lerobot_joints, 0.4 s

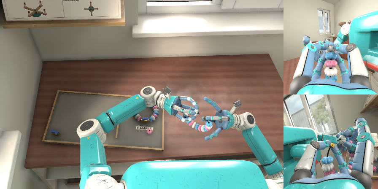R joints 18 33 -17 115 144 -58 78, 344 -104 224, -16 89 42, 38 45 -81, 6, tips 0 -9 123, 76 0 122, 0 10 123, -76 0 122. L joints 59 25 -54 84 -15 64 -138, 371 -61 228, -54 -79 29, -49 58 65, 22, tips 0 18 123, 18 0 122, 0 -18 123, -18 0 122. Torso joints 368. Base. Camera -138 196 1080, 57 -5 -82, -3 -100 4
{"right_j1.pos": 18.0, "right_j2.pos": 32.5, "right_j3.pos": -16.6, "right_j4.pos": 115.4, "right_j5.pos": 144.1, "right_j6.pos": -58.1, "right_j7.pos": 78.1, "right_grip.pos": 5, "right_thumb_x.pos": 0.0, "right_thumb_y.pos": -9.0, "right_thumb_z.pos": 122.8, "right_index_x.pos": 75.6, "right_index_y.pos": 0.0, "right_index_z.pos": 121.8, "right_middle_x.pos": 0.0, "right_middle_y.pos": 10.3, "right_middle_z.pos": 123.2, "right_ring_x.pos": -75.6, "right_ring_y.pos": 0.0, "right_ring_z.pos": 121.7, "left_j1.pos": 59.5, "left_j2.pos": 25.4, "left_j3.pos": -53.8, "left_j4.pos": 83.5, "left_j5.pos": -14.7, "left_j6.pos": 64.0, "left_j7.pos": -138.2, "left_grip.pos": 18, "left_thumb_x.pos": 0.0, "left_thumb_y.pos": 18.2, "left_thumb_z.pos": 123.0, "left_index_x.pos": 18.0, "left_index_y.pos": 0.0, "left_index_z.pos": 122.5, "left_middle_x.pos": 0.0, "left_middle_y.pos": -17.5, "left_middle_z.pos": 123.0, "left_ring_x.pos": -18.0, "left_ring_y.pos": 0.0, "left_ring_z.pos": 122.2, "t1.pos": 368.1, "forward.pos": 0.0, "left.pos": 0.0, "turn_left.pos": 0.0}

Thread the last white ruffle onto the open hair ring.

{"right_j1.pos": 18.0, "right_j2.pos": 32.5, "right_j3.pos": -16.6, "right_j4.pos": 115.4, "right_j5.pos": 144.2, "right_j6.pos": -58.2, "right_j7.pos": 78.1, "right_grip.pos": 0, "right_thumb_x.pos": 0.0, "right_thumb_y.pos": -2.7, "right_thumb_z.pos": 119.5, "right_index_x.pos": 74.8, "right_index_y.pos": 0.0, "right_index_z.pos": 121.7, "right_middle_x.pos": 0.0, "right_middle_y.pos": 0.6, "right_middle_z.pos": 118.3, "right_ring_x.pos": -75.0, "right_ring_y.pos": 0.0, "right_ring_z.pos": 122.1, "left_j1.pos": 59.2, "left_j2.pos": 25.2, "left_j3.pos": -53.6, "left_j4.pos": 83.3, "left_j5.pos": -14.7, "left_j6.pos": 64.3, "left_j7.pos": -138.4, "left_grip.pos": 6, "left_thumb_x.pos": 0.0, "left_thumb_y.pos": 13.8, "left_thumb_z.pos": 121.4, "left_index_x.pos": 12.7, "left_index_y.pos": 0.0, "left_index_z.pos": 120.0, "left_middle_x.pos": 0.0, "left_middle_y.pos": -12.4, "left_middle_z.pos": 121.2, "left_ring_x.pos": -12.1, "left_ring_y.pos": 0.0, "left_ring_z.pos": 119.5, "t1.pos": 368.1, "forward.pos": 0.0, "left.pos": 0.0, "turn_left.pos": 0.0}
